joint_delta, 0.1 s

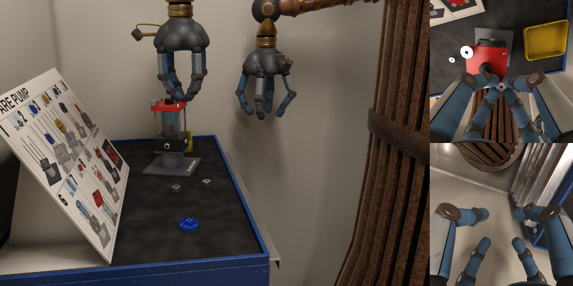R joints -3 -42 13 121 9 -79 18, 203 -332 103, 0 0 -100, 89 -45 0, 66, tips 0 -43 179, 42 0 179, 0 42 179, -42 0 179. L joints -8 71 -121 85 70 -59 -134, 443 -199 189, 0 0 -100, 53 -85 0, 15, tips 0 17 178, 18 -1 179, 0 -17 179, -17 0 178. Torso joints 845. Base. Camera 490 804 382, -11 -94 -31, -99 13 -2

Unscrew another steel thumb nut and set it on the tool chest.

R500500500500500500500501i501500501m500501501r499500501 L509484518499485482671485t500494497i489501494m500510495r509500495 B500500500
